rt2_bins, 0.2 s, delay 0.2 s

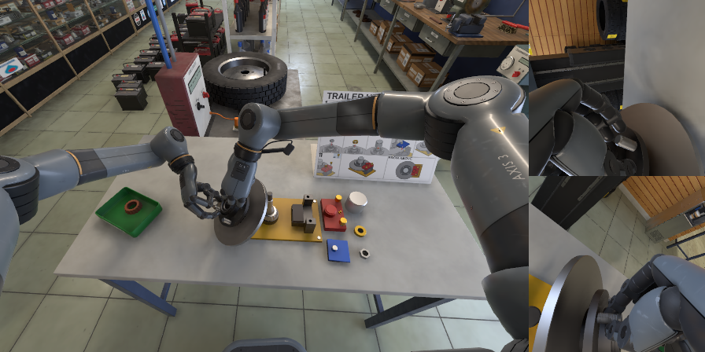R 472 55 995, 19 21 -96, -93 34 -12, 0, tips 15 39 122, 24 55 125, 6 44 64, -14 42 57. L 489 124 943, -12 -77 -63, 98 -19 4, 32, tips 16 -23 123, 26 -71 125, 6 -70 124, -13 -40 66. Head -2 49. Camera 131 -3 1480, 66 -2 -75, -4 -100 0

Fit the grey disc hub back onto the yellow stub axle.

0 128 128 128 128 128 128 254 128 128 128 128 128 128 128 128 128 128 128 128 128 127 125 129 133 125 171 128 128 128 128 128 128 128 128 128 128 128 128 128 128
